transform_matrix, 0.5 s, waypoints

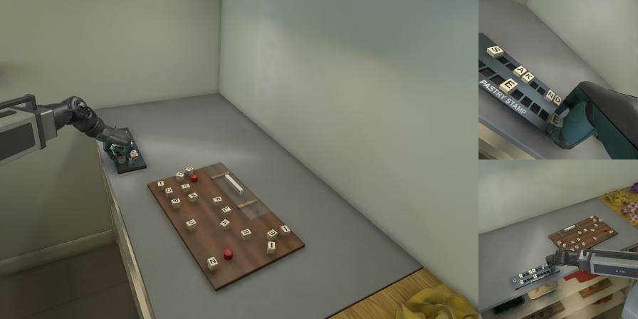R 605 230 30, 3 -2 -100, 96 -28 3, 3, tips 15 30 122, 16 64 122, 7 33 70, -8 29 64, -17 31 56. Base. Camera 215 -700 654, 60 59 -54, 72 -69 6
matrix: 0.278 0.960 0.025 0.605 0.960 -0.278 -0.018 0.230 -0.010 0.029 -1.000 0.030; gripper: 0.003; thumb: 0.015 0.030 0.122; index: 0.016 0.064 0.122; middle: 0.007 0.033 0.070; ring: -0.008 0.029 0.064; little: -0.017 0.031 0.056
base: 0.000 0.000 0.000

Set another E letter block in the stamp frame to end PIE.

gripper: 0.008; thumb: 0.015 0.027 0.122; index: 0.015 0.067 0.122; middle: 0.007 0.033 0.069; little: -0.016 0.030 0.057
